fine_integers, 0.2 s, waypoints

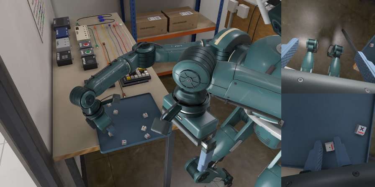R 534 -282 827, -35 0 -94, -2 100 1, 23. L 479 41 1047, 0 0 -100, 0 -100 0, 110. Base. Camera 714 264 1465, -38 -67 -64, -85 53 -4
53408,-28175,82742,364,-27873,-99,2330,47916,4109,104713,-31415,-21,-9,11000,0,0,0

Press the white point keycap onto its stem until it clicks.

53380,-28190,82504,364,-27881,-90,2330,47911,4116,104716,-31416,-23,-10,11000,-13,-2,0
